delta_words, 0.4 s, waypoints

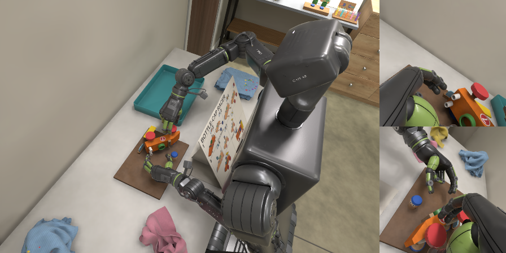R 13 829 651, 1 100 0, -48 0 -88, 50, tips 15 14 124, 24 79 125, 6 79 125, -10 41 62, -22 40 56. L -40 878 520, -20 36 91, 98 1 21, 62, tips 14 -9 124, 24 -85 125, 6 -85 125, -10 -40 66, -22 -39 59. Base. Camera 963, 8 78 62, 99 -11 0

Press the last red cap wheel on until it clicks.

R up 3 away 1 tipaway 0 close 13t500509500i500491500m500491500r500500503l501500503 L left 1 open 1t500500500i500500500m500500500r500500499l500500499 B500500500
